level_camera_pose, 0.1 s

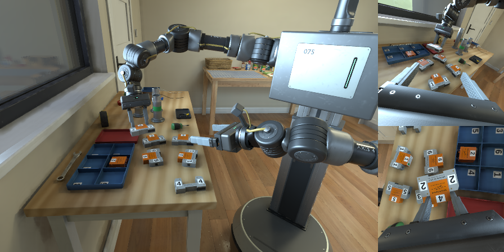R -188 363 763, 22 87 -44, -91 2 -40, 45. L 61 302 585, -73 26 63, 65 0 76, 102. Camera 445, 1 43 90, 100 -3 0
R453591441522587456409502460045 L515575396427526563565500576102

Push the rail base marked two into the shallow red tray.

R441593448512590457403501474035
